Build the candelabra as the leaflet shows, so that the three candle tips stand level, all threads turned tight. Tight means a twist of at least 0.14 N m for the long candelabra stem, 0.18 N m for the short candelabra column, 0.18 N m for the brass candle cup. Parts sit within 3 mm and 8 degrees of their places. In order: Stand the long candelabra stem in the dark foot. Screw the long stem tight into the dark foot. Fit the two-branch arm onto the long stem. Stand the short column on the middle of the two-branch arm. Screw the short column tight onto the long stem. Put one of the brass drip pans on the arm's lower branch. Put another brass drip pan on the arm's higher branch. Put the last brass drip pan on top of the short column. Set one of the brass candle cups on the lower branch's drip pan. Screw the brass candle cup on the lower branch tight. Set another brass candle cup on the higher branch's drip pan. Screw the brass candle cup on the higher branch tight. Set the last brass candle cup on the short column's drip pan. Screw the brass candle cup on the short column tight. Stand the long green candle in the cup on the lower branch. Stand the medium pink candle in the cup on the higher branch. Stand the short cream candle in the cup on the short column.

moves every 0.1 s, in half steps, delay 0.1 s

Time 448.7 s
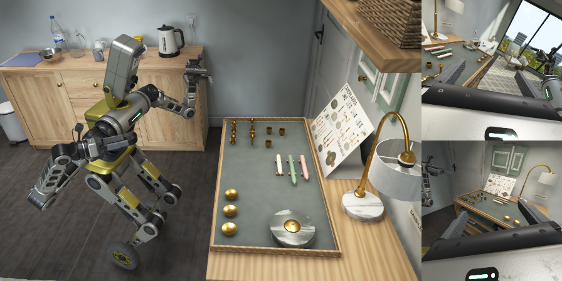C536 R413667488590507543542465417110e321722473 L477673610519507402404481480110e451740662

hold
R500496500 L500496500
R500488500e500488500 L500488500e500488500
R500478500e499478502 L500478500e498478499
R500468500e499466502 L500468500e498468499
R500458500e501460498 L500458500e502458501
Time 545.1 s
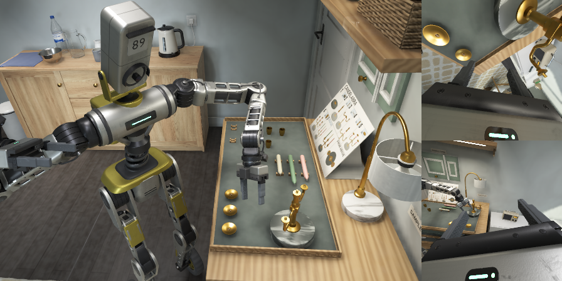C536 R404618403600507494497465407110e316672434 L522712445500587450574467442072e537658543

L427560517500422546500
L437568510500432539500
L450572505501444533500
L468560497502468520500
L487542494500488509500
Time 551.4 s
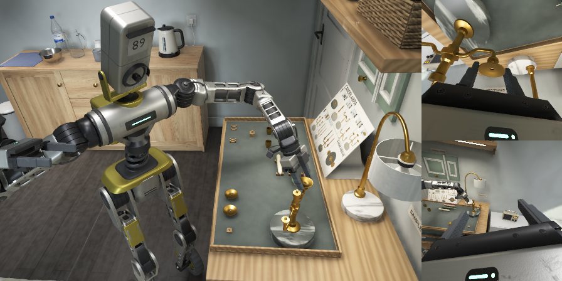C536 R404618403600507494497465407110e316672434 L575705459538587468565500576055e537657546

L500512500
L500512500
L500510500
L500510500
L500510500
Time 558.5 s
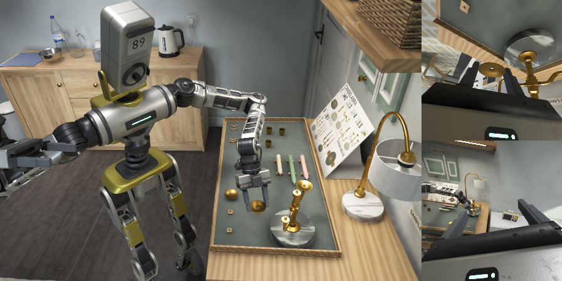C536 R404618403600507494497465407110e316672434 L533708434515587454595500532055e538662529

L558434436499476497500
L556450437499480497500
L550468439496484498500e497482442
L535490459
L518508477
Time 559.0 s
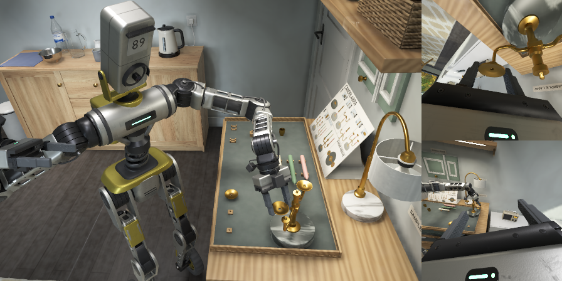C536 R404618403600507494497465407110e316672434 L547695419524587456588500548055e538659514

L506514492
L502510496
hold
hold
hold
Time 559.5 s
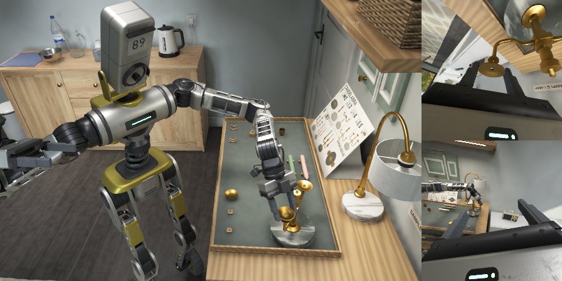C536 R404618403600507494497465407110e316672434 L549697416524586456587500549055e537659512

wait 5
L502504501502498501500
L503508499
L501510498
L500510500
L502510501
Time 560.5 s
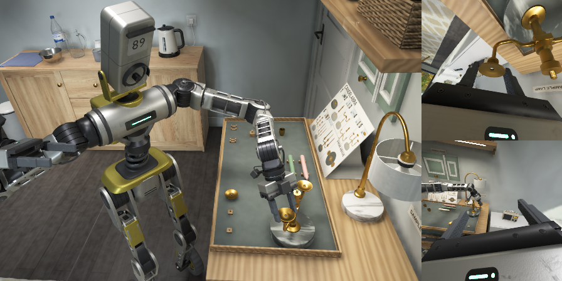C536 R404618403600507494497465407110e316672434 L549699416524587457587500549055e537660511

L502510501
L500510500
L500508500
L500508500
L500506500
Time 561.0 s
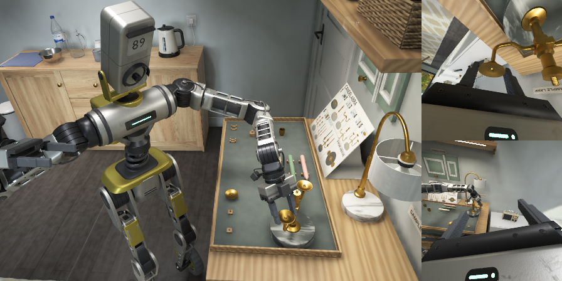C536 R404618403600507494497465407110e316672434 L550701416524587457587500549055e537661511

hold
hold
L500500500500500500513
hold
hold
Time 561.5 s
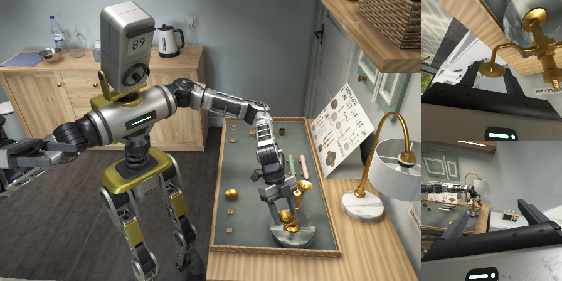C536 R404618403600507494497465407110e316672434 L550702416524587457587500549068e536661511

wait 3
L495488507
L491478516500502500504
L481480538
L468492563502506501500
L458508582506514501500
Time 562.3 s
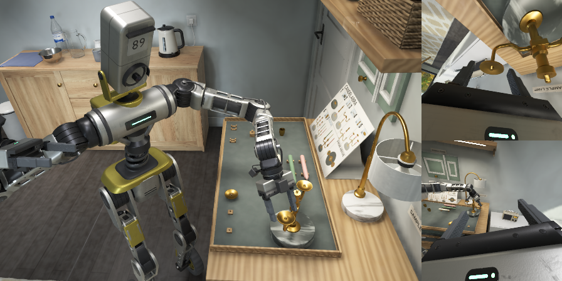C536 R404618403600507494497465407110e316672434 L547698422524587456588500548072e538660519

L453522593506522501500
L452534597508526501500
L452538597508528501500
L450538596507528503500e490478594
L450536596506528502500e484474593
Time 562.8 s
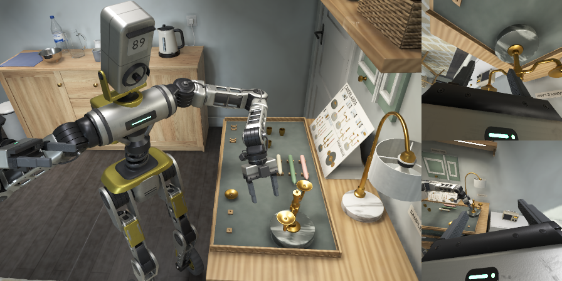C536 R404618403600507494497465407110e316672434 L534705446514589458596498529072e537658543

L450536596506530502500
L450538596506530502500
L450536596504530502500
L450536596502528501500
L452538595502528501500
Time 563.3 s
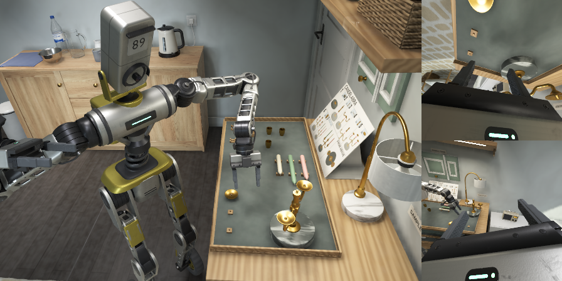C536 R404618403600507494497465407110e316672434 L521715472502591459600499502072e529649566

L453544589503528503500
L460556572501524503500
L468564554502516501500
L481556529502508501500
L491538507
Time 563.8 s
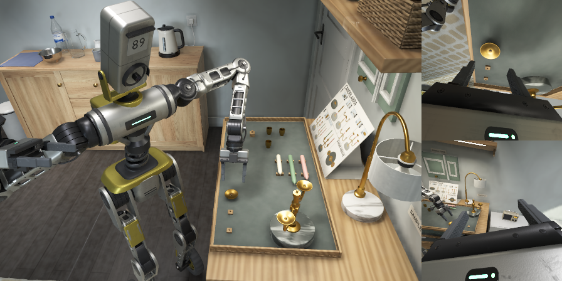C536 R404618403600507494497465407110e316672434 L510728491493592460598500482072e524643574

L499518497
L499506497500500500500
hold
hold
hold
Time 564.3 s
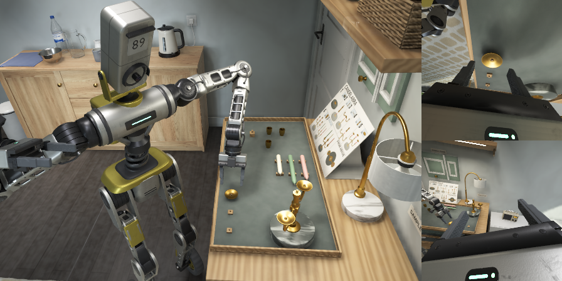C536 R404618403600507494497465407110e316672434 L510732491492591460598500482072e525644573

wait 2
L499510497
L499524493
L497540486
L496550479
L495544481
L497528488
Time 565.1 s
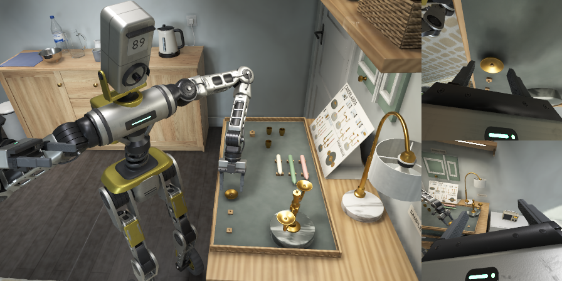C536 R404618403600507494497465407110e316672434 L509741487492592460598500482072e528653568

L500514496
hold
L500500500
L498498499500500500460
L500500500500500500460
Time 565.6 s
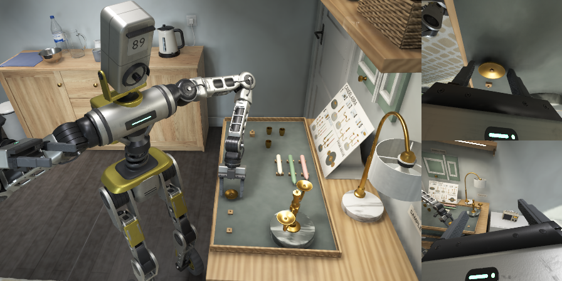C536 R404618403600507494497465407110e316672434 L509744486492592460598500482071e528654567

L500500500500500500460
L500500500500500500490
L500500500500500500490
L500500500500500500490
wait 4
L500486500
L503468499
L507440494500496500500
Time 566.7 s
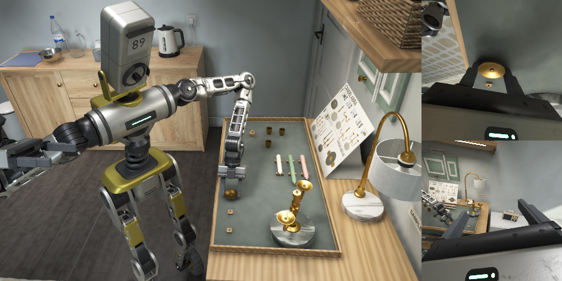C536 R404618403600507494497465407110e316672434 L509742486492592460598500482055e528653568

L512416488500490500500
L523402477503480499500
L534402467504472500500
L548408455504466500500
L558416447504464502500
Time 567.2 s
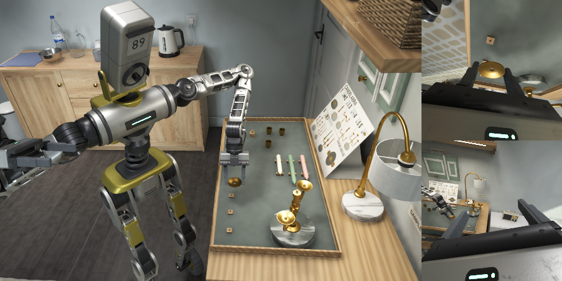C536 R404618403600507494497465407110e316672434 L515719480499592462600500498055e528647569

L565426441502466501500
L571434437501466498500e531512444
L574440434501466498500e532510431
L578442431499466497500e529514428
L578448431498466499500e526514426
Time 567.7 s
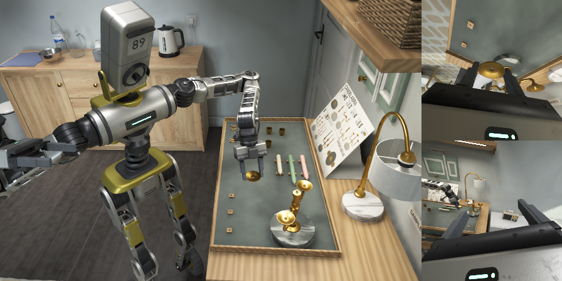C536 R404618403600507494497465407110e316672434 L533700464511593465595500530055e535651553

L578450431496464498500
L579452429497464497500
L580456430497466497500
L578470431497474497500
L568486438497482497500
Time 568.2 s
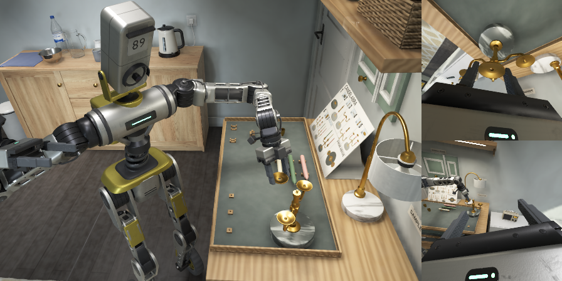C536 R404618403600507494497465407110e316672434 L554688446523592469581500558055e540652531

L545504456497490497500
L523516477
L509516493498500499500
L503510497
hold
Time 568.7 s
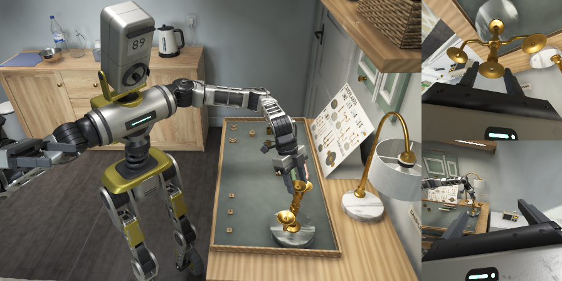C536 R404618403600507494497465407110e316672434 L562689438526591469578500563055e540654525

hold
L500500500
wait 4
L500502500
L499504502
L497508501
L497510501
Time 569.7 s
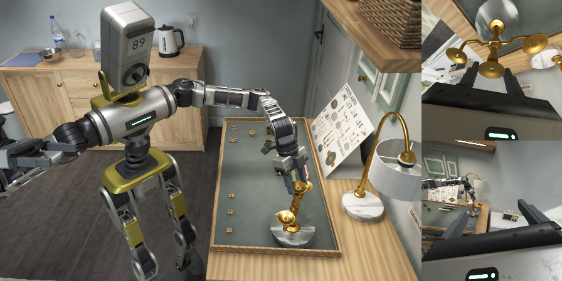C536 R404618403600507494497465407110e316672434 L562690438526591468578500563055e540654525

L499510502
L499510502500498500500
L500510500
L500510500
L500510500
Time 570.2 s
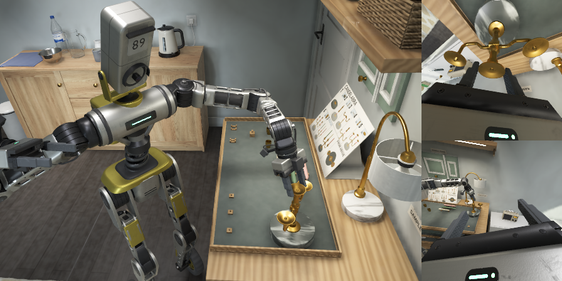C536 R404618403600507494497465407110e316672434 L562693438526591469577500564055e539655525

L500510500
L500506500
hold
L500502500
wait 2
L500502500500500500513
hold
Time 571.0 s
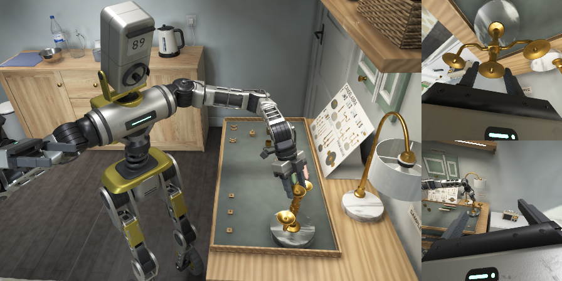C536 R404618403600507494497465407110e316672434 L562694438526591469577500564055e539656526

hold
hold
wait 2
L496488505
L492474514500500500482
L490468539
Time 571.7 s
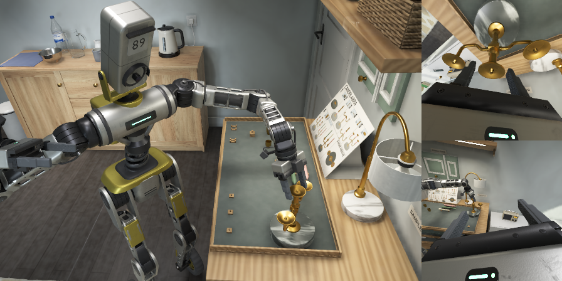C536 R404618403600507494497465407110e316672434 L561693439526591469577500564066e539655527

L488472569e500476565
L489482596
L490490609
L490498613
L490500613
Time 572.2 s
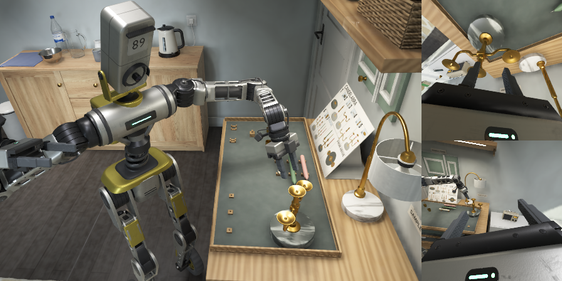C536 R404618403600507494497465407110e316672434 L559688460526591469577500564050e536649551

L492500614
L492500614
L492500614502498501500
L492502614501492503500
L493504617503478503500
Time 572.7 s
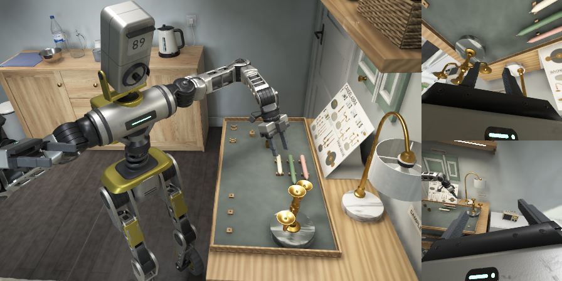C536 R404618403600507494497465407110e316672434 L556688488526591469577500564050e524640574

L495508618505462504500e420460563
L495516618506452502500e424470550
L496524616506450502500
L495534613504450500500
L493544611503448497500
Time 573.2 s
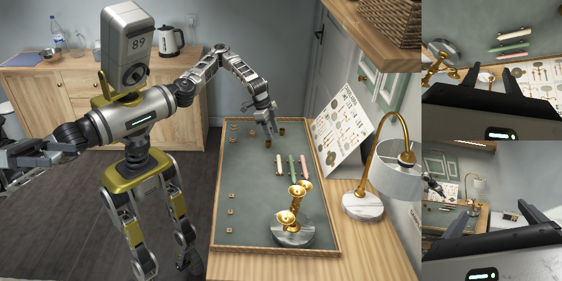C536 R404618403600507494497465407110e316672434 L555692522533593483547499588050e498627593

L495552607502448496500
L495556602502448494500
L496562601501448492500e467500512
L495566596500450491500e473512512
L498572591498450488500e482524512
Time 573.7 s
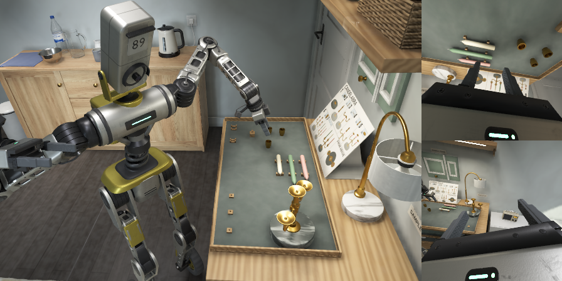C536 R404618403600507494497465407110e316672434 L553707549542591502501497600050e487625596

L498578584499452487500
L503580569498462488500
L507578553500474491500
L509562530500486496500
L508540512
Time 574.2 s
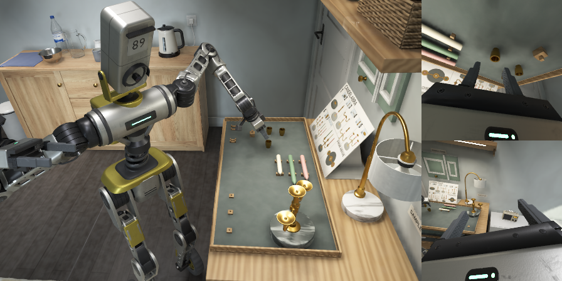C536 R404618403600507494497465407110e316672434 L554727568547587516468499595050e489634597

L505518504500498500500
hold
L500500500
hold
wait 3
L506510502
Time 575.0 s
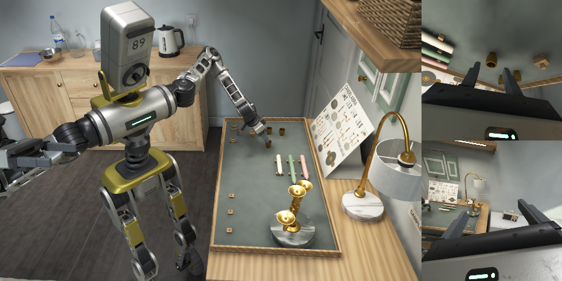C536 R404618403600507494497465407110e316672434 L555731569547587517467500594050e491635597

L512522503
L522536505
L527544507
L523540508e529524489
L515528506e516520494
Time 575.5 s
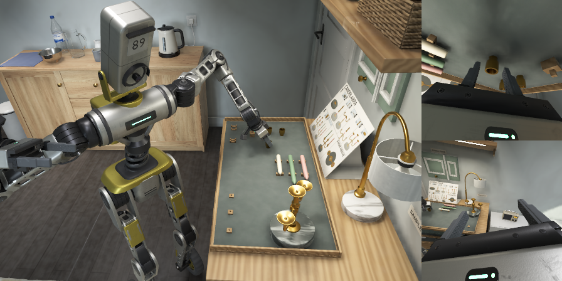C536 R404618403600507494497465407110e316672434 L560740570547587517467500594050e498640594

Le505508498
hold
L500500500
L500500500500500500460
L500500500500500500460
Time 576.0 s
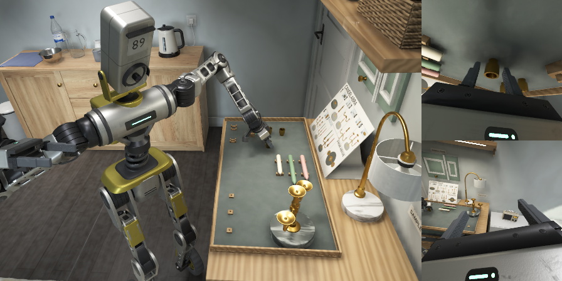C536 R404618403600507494497465407110e316672434 L561741570547587517467500594042e499641594

L500500500500500500460
L500500500500500500490
L500500500500500500490
L500500500500500500490
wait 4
L501488498
L500474489
L504466460
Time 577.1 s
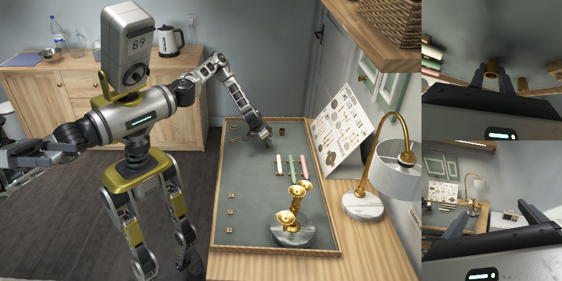C536 R404618403600507494497465407110e316672434 L561739570547587517467500594029e498640594

L507462429
L510460406
L511458398
L512458396500502500500
L513458394500506500500
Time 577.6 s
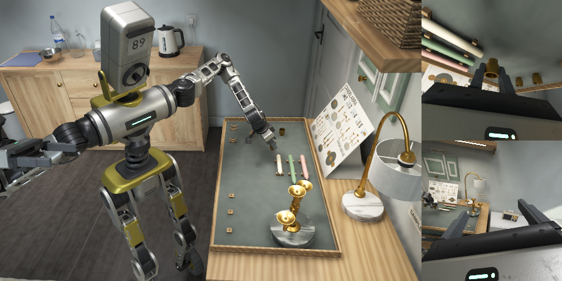C536 R404618403600507494497465407110e316672434 L563728546547587517467500594029e507641589

L512458392499518502500
L512458392499530502500
L512458392499536502500
L512458392497536501500
L513458390498536499500
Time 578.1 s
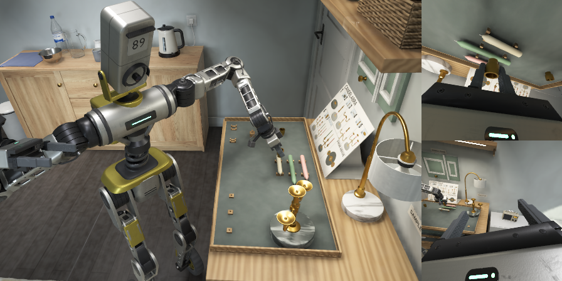C536 R404618403600507494497465407110e316672434 L566717518548588504492500600029e519643579

L512458392499536497500
L512456392499534497500
L512456392499528497500
Re500498500 L511458394501516498500e548494425
L511458394e547488411
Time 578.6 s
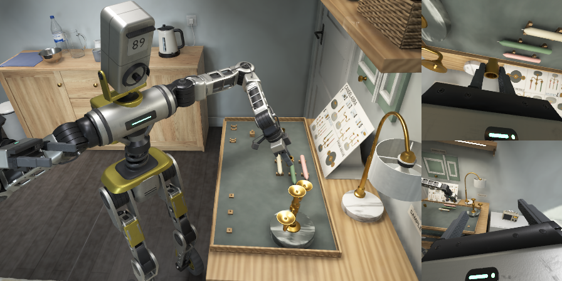C536 R404618403600507494497465407110e316672434 L570706489549587491518500598029e531643563

L513456394e542486407
L512462396e533486408
L516474402
L520486415
L518504444498502499500
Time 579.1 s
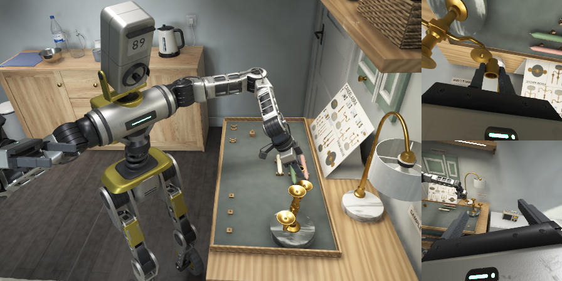C536 R404618403600507494497465407110e316672434 L573698465549587491518500598029e539640543

L514514478
L511514496
L505508498
L501504498
hold
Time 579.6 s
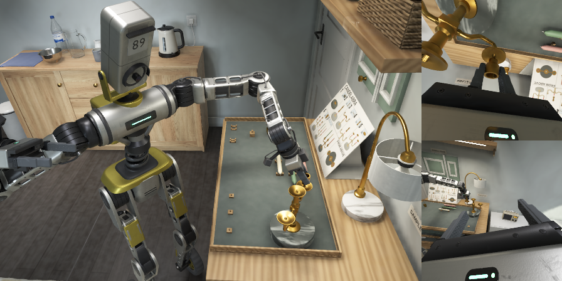C536 R404618403600507494497465407110e316672434 L576700459549586490519500598029e540641535

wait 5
L500502500
L500504500502498501500
L500506500
L500508500
L500510500
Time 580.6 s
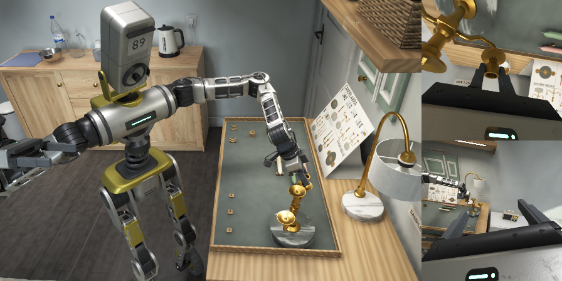C536 R404618403600507494497465407110e316672434 L576702459549587491518500598029e540642535

L500508500
L500508500
L500508500
hold
hold
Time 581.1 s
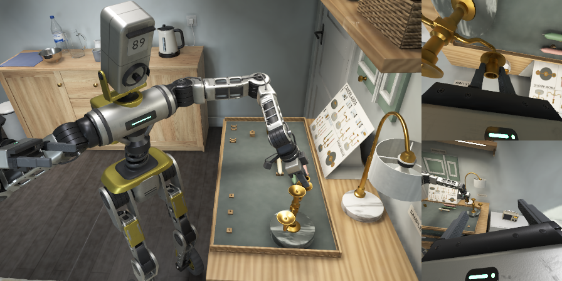C536 R404618403600507494497465407110e316672434 L576703459549587491518500598029e540643534

L500504500500500500512
hold
hold
hold
L500500500502500510500
L497502501505500524500
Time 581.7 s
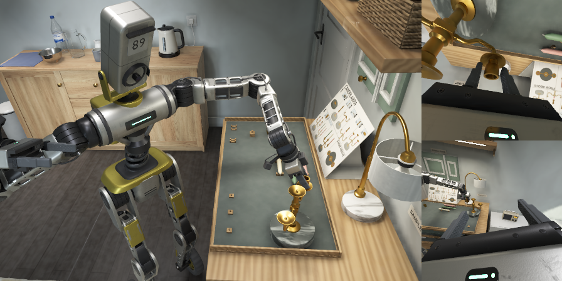C536 R404618403600507494497465407110e316672434 L576704459548587491518500598041e540643534

L497502501503484543500
L496504500497454557500
L494504499494428559500e502500451
L494504499495414546500
L496498500496404529500
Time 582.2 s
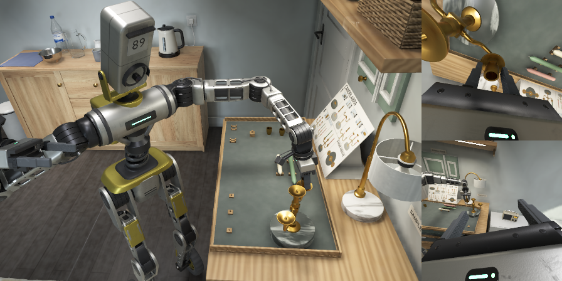C536 R404618403600507494497465407110e316672434 L575705460509600500480502598041e541643524

L497500501498398514500
L500500500500396504500e500496496
L500502500501396498500
L500500500501410498500
L502500501500434500500
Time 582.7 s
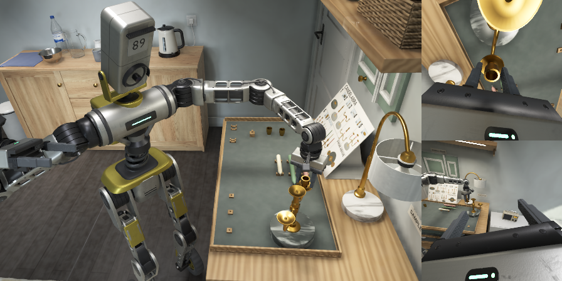C536 R404618403600507494497465407110e316672434 L574705459500600501410500543041e540643522

L502500501500462500500
L500500500500484500500
hold
hold
L500500500499500497460
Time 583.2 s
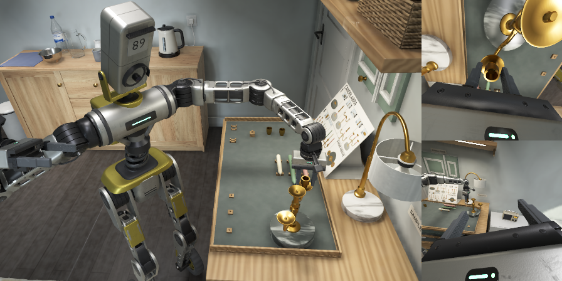C536 R404618403600507494497465407110e316672434 L575705460499600501402499519041e540643522

L500500500499508497500
L500498500499548497500
L500500500500590500500e501498498
L500500500500610500500
L500500500501614498500
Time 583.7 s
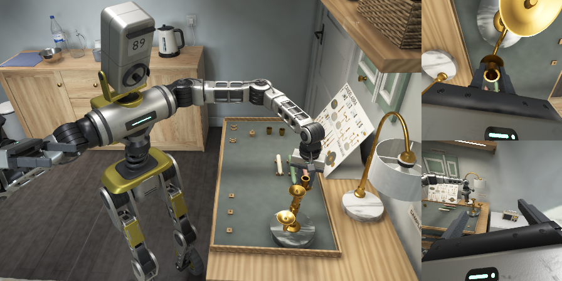C536 R404618403600507494497465407110e316672434 L575705460500600500419500559029e540643523

L500500500500614500500
L500500500500614500500e501498498
L500500500501616498500
L500500500501616498500
L500500500500614500500
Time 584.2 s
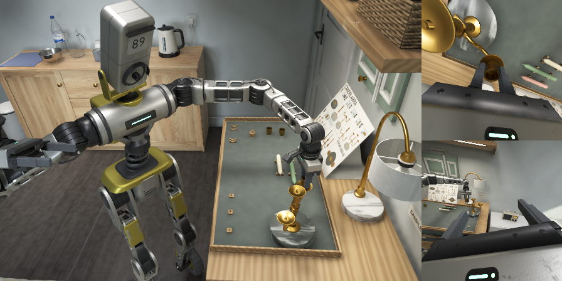C536 R404618403600507494497465407110e316672434 L574705460501600500510500599029e540644523

L500500500500614500500e502494501
L500500500501616498500
L500500500501616498500
L500500500503614499500
L500500500501614498500
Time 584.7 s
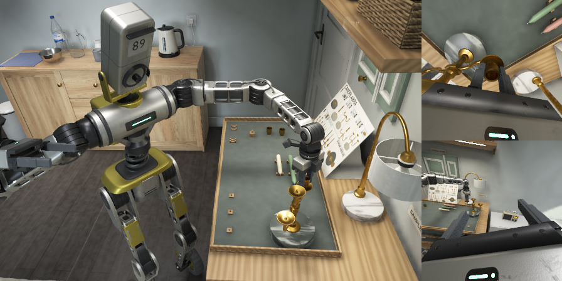C536 R404618403600507494497465407110e316672433 L574705460500600500591500541029e540644523

L500500500501616498500e501498498
L500500500501616498500
L500500500501614498500
L500500500501614498500e501500498
L500500500501616498500
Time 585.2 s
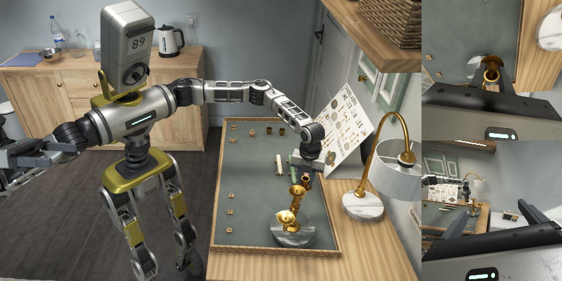C536 R404618403600507494497465407110e316672434 L574705460500600500581500442029e540644523

L500500500501616498500
L500500500501614498500e502494501
L500500500501614498500
L500500500501614498500
L500500500500608500512
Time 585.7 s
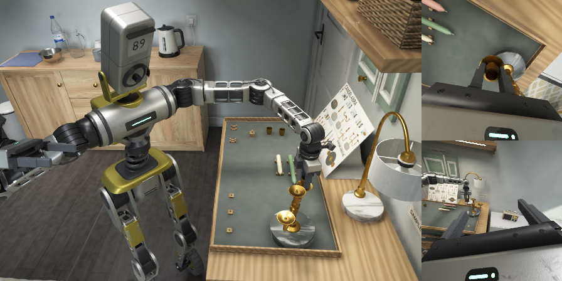C536 R404618403600507494497465407110e316672433 L574705460500600500490500400029e540644523

L500500500500570500500
hold
hold
L502500501500492500500
L502500501500454500500
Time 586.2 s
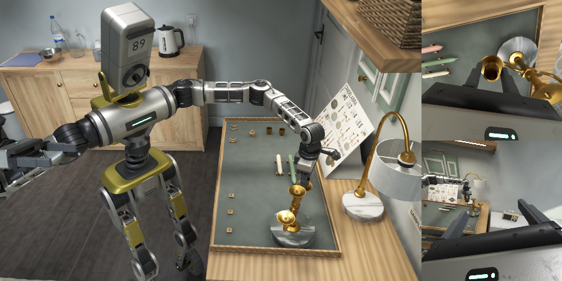C536 R404618403600507494497465407110e316672433 L574705460500600500452500413041e540644523

L500500500500412500500e499492502
L500500500500390500500
L500500500498386499500
L500502500500384500500
L500500500500384500500
